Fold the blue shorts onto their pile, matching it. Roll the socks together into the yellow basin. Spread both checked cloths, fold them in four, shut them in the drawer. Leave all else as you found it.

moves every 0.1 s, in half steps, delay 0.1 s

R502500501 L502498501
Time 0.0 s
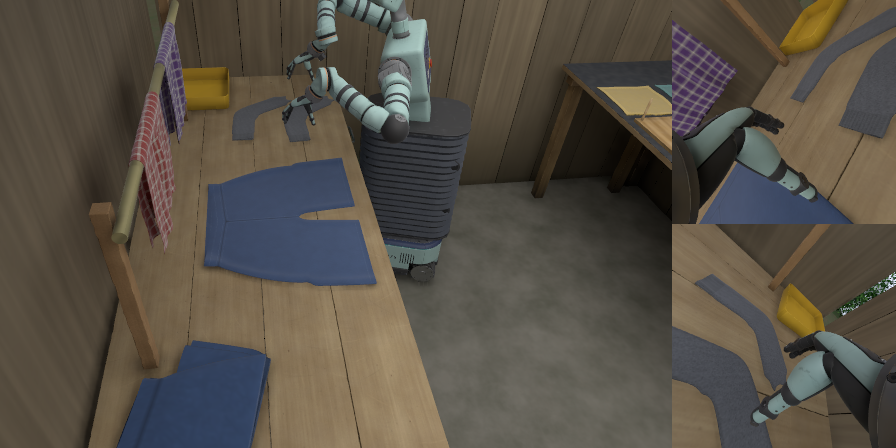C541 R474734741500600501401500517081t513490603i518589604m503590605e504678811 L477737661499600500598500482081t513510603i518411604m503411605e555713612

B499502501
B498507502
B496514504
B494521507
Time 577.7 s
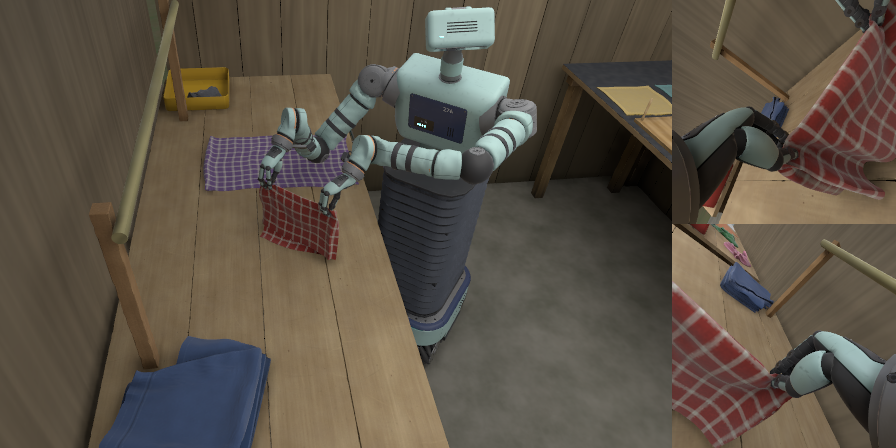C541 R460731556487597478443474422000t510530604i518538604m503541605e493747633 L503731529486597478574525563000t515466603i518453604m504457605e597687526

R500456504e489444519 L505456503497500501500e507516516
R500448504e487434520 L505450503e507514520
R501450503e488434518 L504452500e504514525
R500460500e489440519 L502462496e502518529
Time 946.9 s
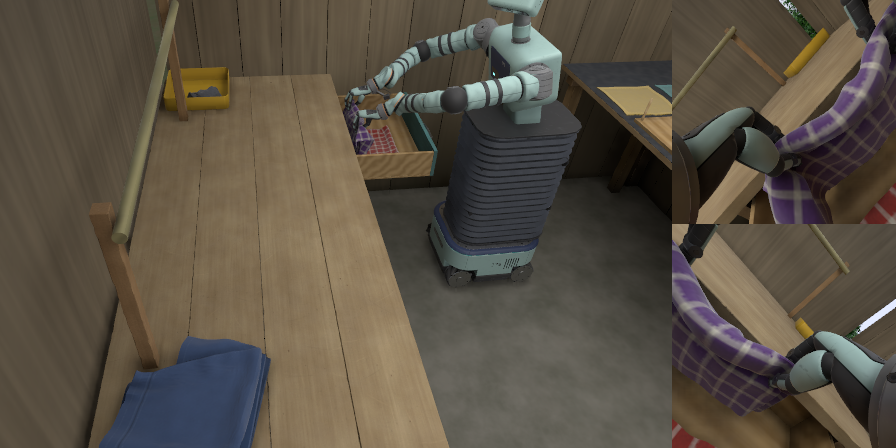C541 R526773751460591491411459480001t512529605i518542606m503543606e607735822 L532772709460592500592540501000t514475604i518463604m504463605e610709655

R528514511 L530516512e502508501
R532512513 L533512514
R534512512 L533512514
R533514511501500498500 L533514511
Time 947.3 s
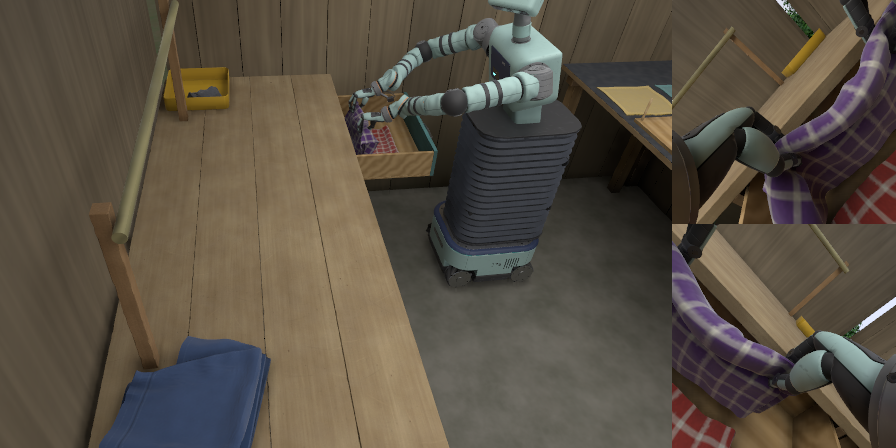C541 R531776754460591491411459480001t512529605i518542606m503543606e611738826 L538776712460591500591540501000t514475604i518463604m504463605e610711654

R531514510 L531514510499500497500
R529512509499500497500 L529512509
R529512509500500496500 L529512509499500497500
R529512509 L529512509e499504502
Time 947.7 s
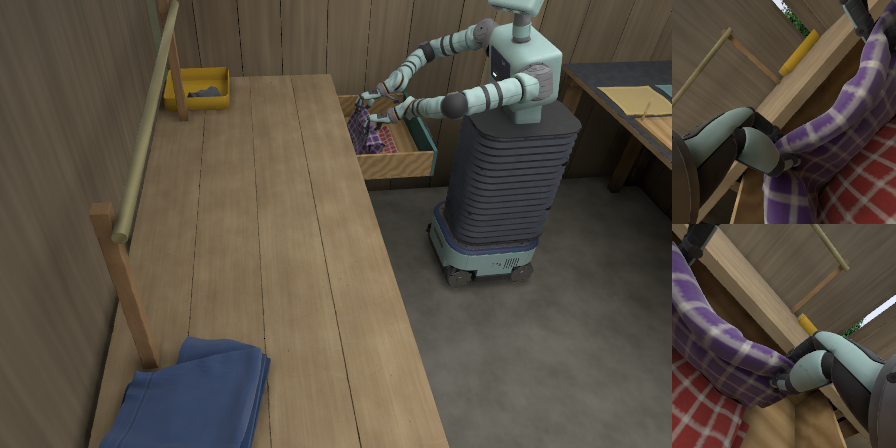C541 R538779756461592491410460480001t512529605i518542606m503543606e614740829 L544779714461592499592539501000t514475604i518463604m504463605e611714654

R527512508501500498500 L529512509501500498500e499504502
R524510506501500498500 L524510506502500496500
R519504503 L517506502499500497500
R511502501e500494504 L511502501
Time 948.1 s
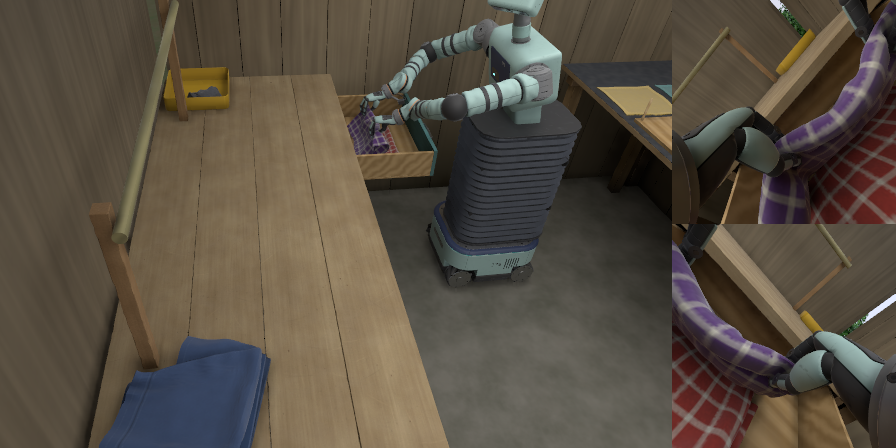C541 R543781758463593492410462480001t512529605i518542606m503543606e617741831 L549781716462593500593538501000t514475604i518463604m504463605e611715654

Re497492501
hold
hold
hold
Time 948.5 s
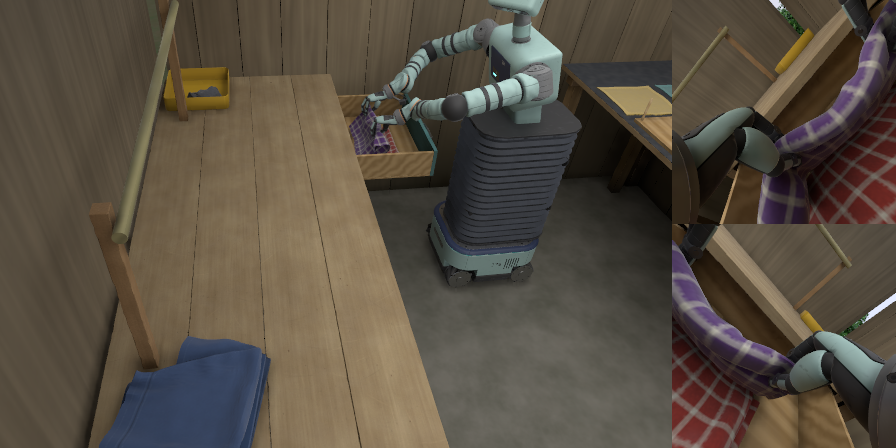C541 R544781758463593492410462480001t512529605i518542606m503543606e617740832 L550781716463593499593537501000t514475604i518463604m504463605e611715654

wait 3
R507504499501500498500 L507504499501500498500
R513510501500502496500 L513510501500500496500
R521516500501506494500 L521516500500500496500
R527520501502506492500 L527520501499500493500
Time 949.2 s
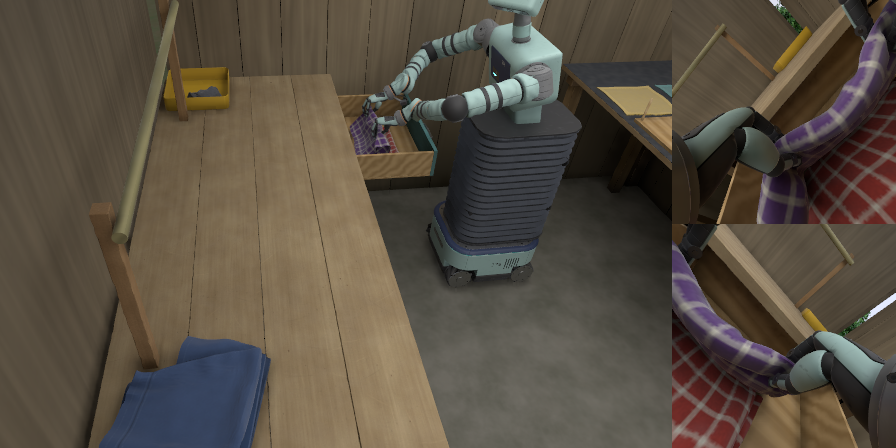C541 R546784758465594493408465482001t512529605i518542606m503543606e617741831 L553784716465594500594535501000t514475604i518463604m504463605e611716654

R528522499502506492500 L530522500500500491500
R528522499502506492500 L530524500500500491500
R528524499500506491500 L527524501500500491500
R527524501500506491500 L527524501500500491500e501506503
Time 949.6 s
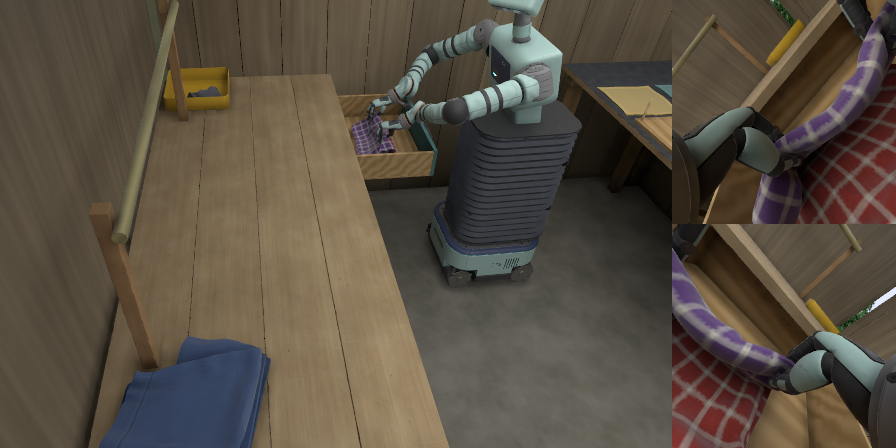C541 R552789758471596495405471486001t512529605i518542606m503543606e620745831 L559789716471596500596529501000t514475604i518463604m504463605e612719653

R527524501502504492500 L525524500500500491500
R525524500502504492500 L525522500499500493500
R521520500501504494500 L522518501501500494500
R514514499500502496500 L515514502500500496500
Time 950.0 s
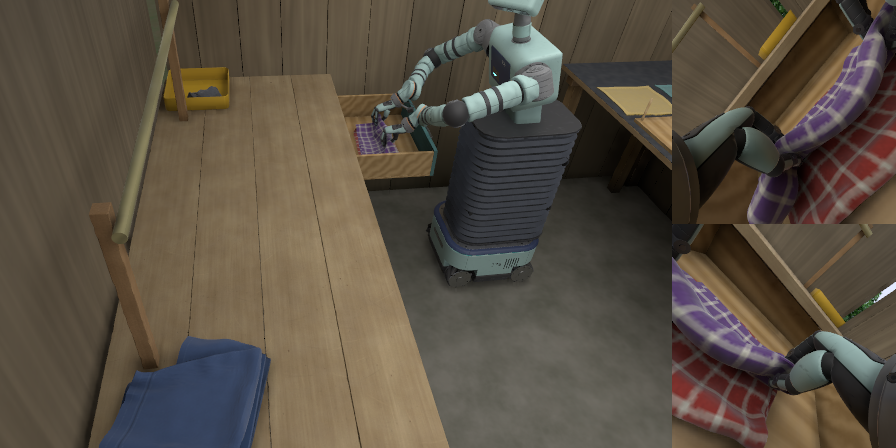C541 R558794758477597497403476489001t512529605i518542606m503543606e622748830 L564794716476597500597524501000t514475604i518463604m504463605e613721653

R509506500 L507508499
hold
hold
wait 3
Rt505536480i497479488m501489493 L503498499t503465484i497517490m501507495
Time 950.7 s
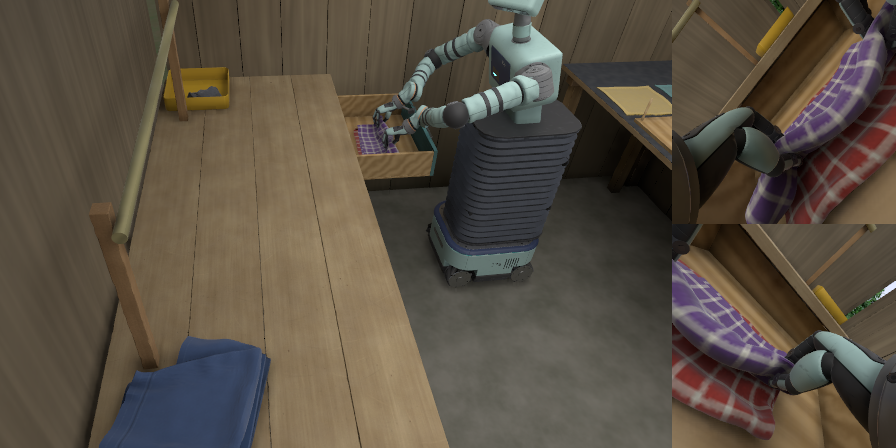C541 R559795758478597497403477489001t512529605i518542606m503543606e622748830 L565795716477597500597523501000t514475604i518463604m504463605e613722653

R503498499t502513495i499500499m500507499 L504498500t500486496i500496501m499488501
R504498500t500482500i500527501m499525500 L504498500t498514501i501469504m500469503
R504498500t500469500i500530501m499531500 L504498500t498526500i501460501m499462501
R504498500t500466499i500528499m498525499 Lt499530500i499466499m501471499
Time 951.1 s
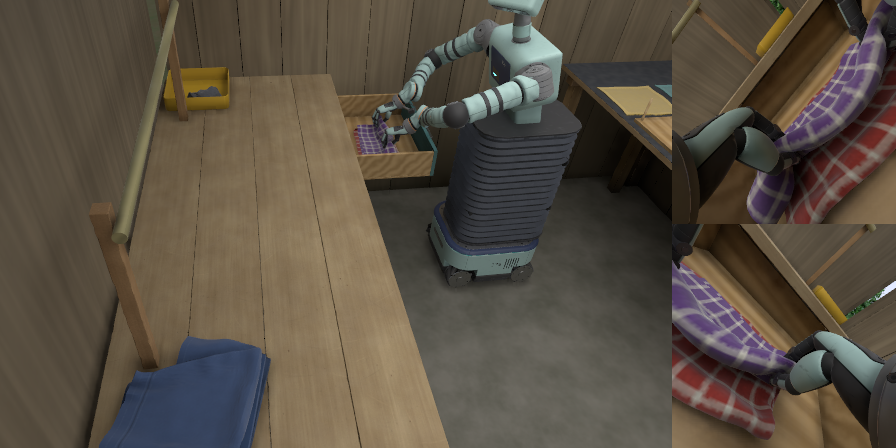C541 R559795758477597497403477489020t513525605i518556607m504559606e622748830 L565795716477597500597523501021t513478605i518446607m503443607e613721653

R504498500t500481499i500516498m499514499 L504498500t500517499i499483498
Rt500494499 Lt500506500i499495499
R503498499 L504498500
R504496500 L504496500t500499500
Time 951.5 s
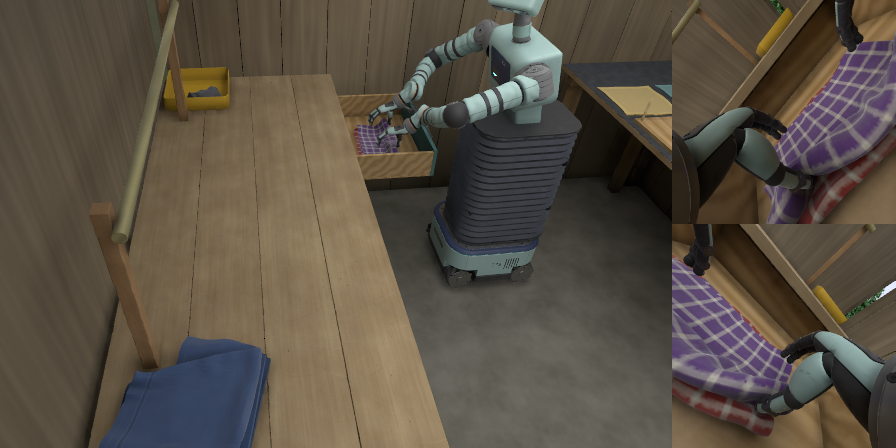C541 R559794759477597497403477489066t513500605i518578605m503578606e623748830 L566794716477597500597523501067t513501605i518421606m503422606e613721653

hold
R504498500 L503498499
L504498500
R504498500 L504498500
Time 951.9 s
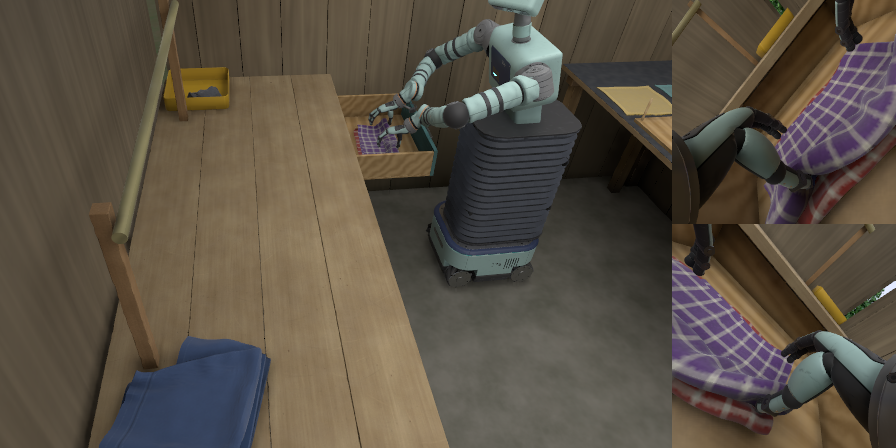C541 R560794759478597497403477489066t513500605i518579605m503579606e623748831 L566794716477597500597523501066t513500605i517421606m503421605e613721652

L504498500
R504498500
L503498499
R504498500 L504498500
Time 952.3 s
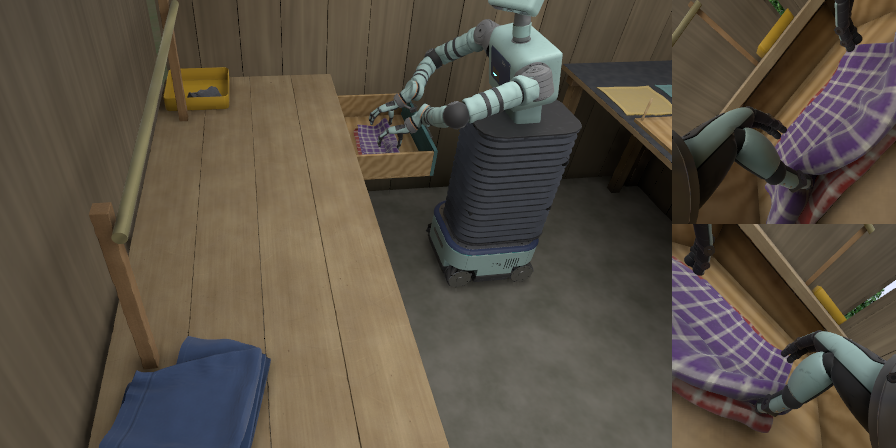C541 R560794759478597497403477489066t513500605i518579605m503579606e623748831 L567794717477597500597523501066t513500605i517421606m503421605e613721652

L504498500
R504498500 L504498500
R505496498
L504498500
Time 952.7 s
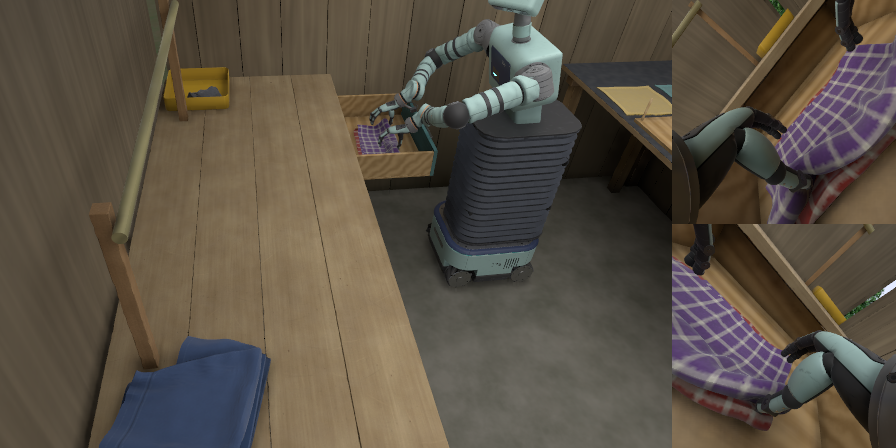C541 R561793759478597497403477489066t513500605i518579605m503579606e623748831 L567793717477597500597523501066t513500605i517421606m503421605e613721652

R503498499
L503498499
hold
hold
hold
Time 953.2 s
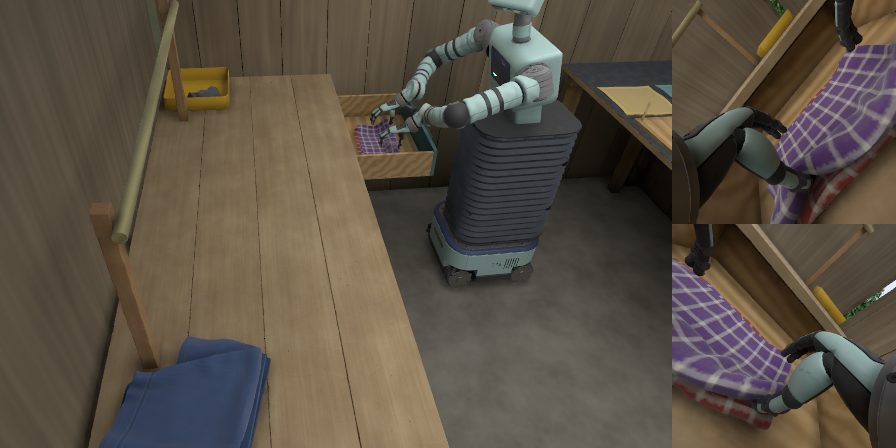C541 R561793759478597497403477489066t513500605i518579605m503579606e623748831 L568793717477597500597523501066t513500605i517421606m503421605e613721652

R504500500501500498500e495494502 L504500500499500497500
R509500500501500494500 L508500502501500494500
R512500502500500491500 L512500502500500491500
R515500502501500489500 L517500502500500488500e496488503
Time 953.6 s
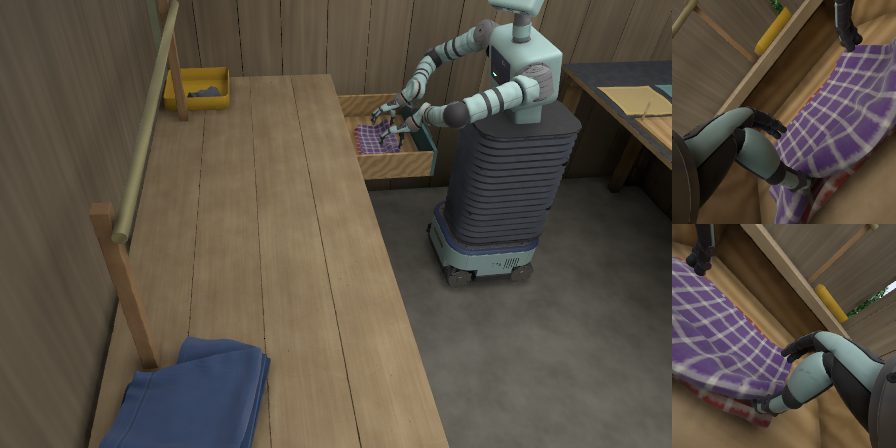C541 R563793759481598498402481489066t513500605i518579605m503579606e623747832 L569793717481598500598519501066t513500605i517421606m503421605e613721652

R517502502502500488500 L517502502500500488500e496486503
R517502502502500488500 L517502502501500487500
R517500502502500488500 L517500502501500487500
R517500502502500488500 L517500502501500489500
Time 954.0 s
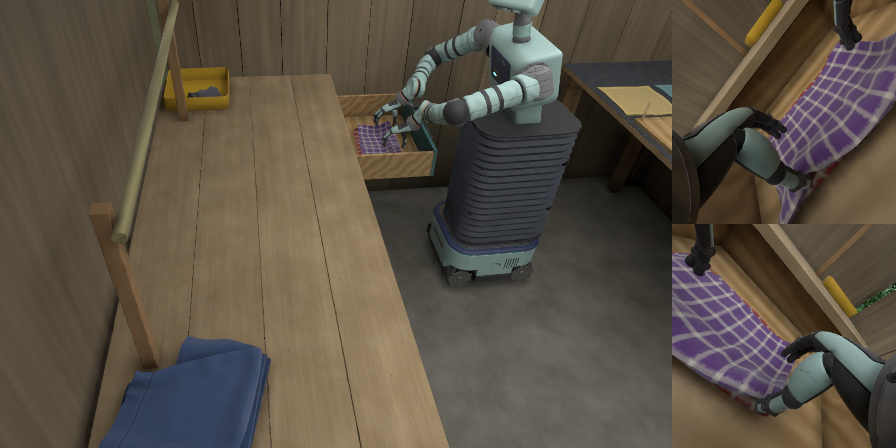C541 R567794760491600499401491489066t513500605i518579605m503579606e622746832 L573794717491600500600509501066t513500605i517421606m503421605e612718652

R513500501501500489500 L514502503500500491500
R509500500499500493500 L511502501499500493500
L504500500500500496500
hold
